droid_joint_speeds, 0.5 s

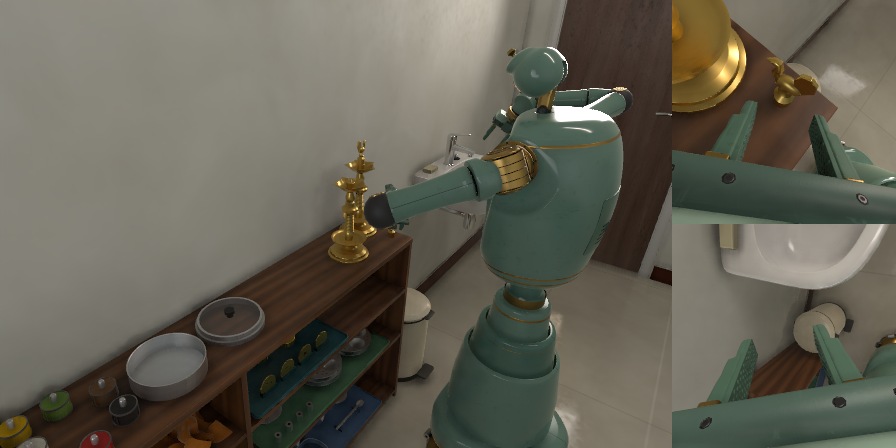R joints 71 115 -66 130 -111 65 73, 357 -482 1076, 50 -2 -86, -81 -37 -46, 56. L joints 71 41 -96 108 -141 41 10, 471 59 866, 34 -56 -76, -86 -51 0, 52. Torso joints 346. Base. Camera -288 1341 1621, 55 -70 -45, -78 -63 2

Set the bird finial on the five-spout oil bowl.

[0.00, 0.00, 0.00, 0.00, 0.00, 0.00, 0.00, 0.49, -0.15, -0.31, 0.01, -0.42, 0.00, -0.14, -0.04, 0.52, 0.000, 0.000, 0.000, 0.000]
